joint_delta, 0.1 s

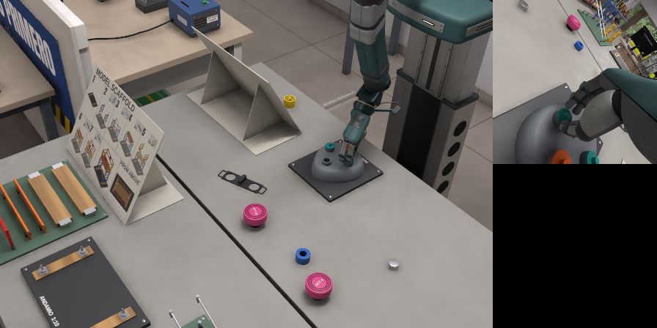R joints -16 81 126 -65 -7, 382 101 86, 6 -6 -100, 93 36 3, 20, tips 16 29 124, 24 64 125, 7 65 125. Torso joints 923. Base. Camera 1430 1074 1269, -43 -62 -66, -82 57 0

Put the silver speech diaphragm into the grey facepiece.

R500493506500500499t500500500i500500500m500500500 B500500500
